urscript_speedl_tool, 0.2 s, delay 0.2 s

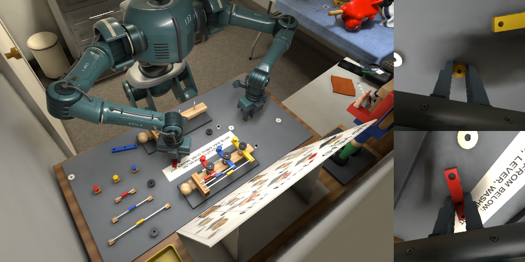R -61 815 471, 0 100 0, 99 0 -13, 15. L 232 815 679, 1 100 0, 82 0 57, 21. Base. Camera 1699, 2 80 59, 100 -2 0

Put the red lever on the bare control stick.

speedl(in_tool([0.000, 0.000, -0.118, 0.00, 0.00, 0.00]), a=5) # right
rq_move(255) # right
speedl(in_tool([0.000, 0.000, 0.000, 0.00, 0.00, 0.00]), a=5) # left
rq_move(254) # left
set_base([0.000, 0.000, 0.00])
